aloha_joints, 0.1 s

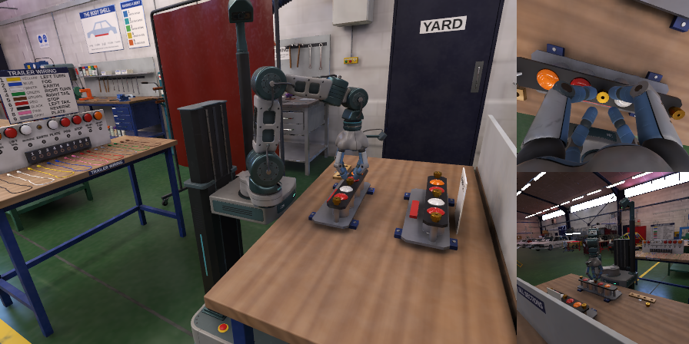R joints 49 -88 -2 113 -1 69 161, 406 71 129, 0 0 -100, -51 -86 0, 35, tips 0 -27 157, 27 0 157, 0 27 157, -27 0 157. Torso joints 536. Base. Camera 625 -943 524, -48 81 -35, 87 48 -7
[0.853, -1.539, -0.031, 1.973, -0.010, 1.200, 2.807, 0.22, 0.000, -0.027, 0.157, 0.027, 0.000, 0.157, 0.000, 0.027, 0.157, -0.027, 0.000, 0.157, 0.536, 0.000, 0.000, 0.000]

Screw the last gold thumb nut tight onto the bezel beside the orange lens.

[0.851, -1.537, -0.031, 1.969, -0.011, 1.205, 2.806, 0.23, 0.000, -0.028, 0.157, 0.028, 0.000, 0.157, 0.000, 0.028, 0.157, -0.028, 0.000, 0.157, 0.536, 0.000, 0.000, 0.000]
